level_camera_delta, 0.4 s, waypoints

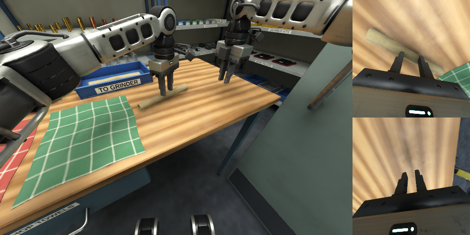R 190 204 445, 0 100 0, 45 0 -89, 21. L -37 235 411, 0 100 1, -51 1 -86, 38. Base. Head -3 43. Camera 1121, 0 68 73, 100 0 0

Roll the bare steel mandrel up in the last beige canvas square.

R500500500 L492504511499500501500 B500500500 E501500
